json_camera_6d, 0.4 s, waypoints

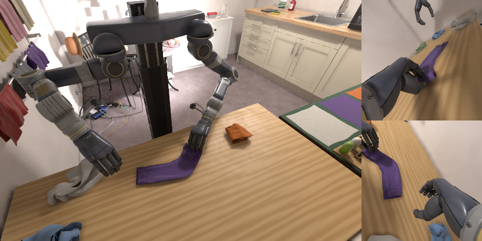R -244 143 583, 3 74 67, 86 32 -39, 50, tips 15 14 124, 21 79 125, 4 80 125, -13 80 122, -28 82 109. L 58 124 814, -23 93 28, 46 -15 87, 4, tips 16 -40 122, 21 -59 125, 4 -60 125, -13 -56 122, -28 -58 109. Base. Camera 1449, -3 -74 -67
{"right": {"position": [-0.244, 0.143, 0.583], "rotation": [0.502, -0.592, 0.630, 0.864, 0.319, -0.390], "gripper": 0.050, "thumb": [0.015, 0.014, 0.124], "index": [0.021, 0.079, 0.125], "middle": [0.004, 0.080, 0.125], "ring": [-0.013, 0.080, 0.122], "little": [-0.028, 0.082, 0.109]}, "left": {"position": [0.058, 0.124, 0.814], "rotation": [-0.857, -0.328, 0.397, 0.462, -0.148, 0.875], "gripper": 0.004, "thumb": [0.016, -0.040, 0.122], "index": [0.021, -0.059, 0.125], "middle": [0.004, -0.060, 0.125], "ring": [-0.013, -0.056, 0.122], "little": [-0.028, -0.058, 0.109]}, "base": [0.000, 0.000, 0.000]}

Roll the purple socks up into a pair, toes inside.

{"right": {"position": [-0.244, 0.144, 0.583], "rotation": [0.502, -0.592, 0.630, 0.864, 0.319, -0.390], "gripper": 0.051, "thumb": [0.015, 0.014, 0.124], "index": [0.021, 0.079, 0.125], "middle": [0.004, 0.080, 0.125], "ring": [-0.013, 0.080, 0.122], "little": [-0.028, 0.082, 0.109]}, "left": {"position": [0.066, 0.113, 0.812], "rotation": [-0.852, -0.331, 0.405, 0.492, -0.245, 0.835], "gripper": 0.000, "thumb": [0.016, -0.045, 0.121], "index": [0.020, -0.054, 0.124], "middle": [0.004, -0.058, 0.124], "ring": [-0.013, -0.055, 0.122], "little": [-0.027, -0.058, 0.109]}, "base": [0.000, 0.000, 0.000]}
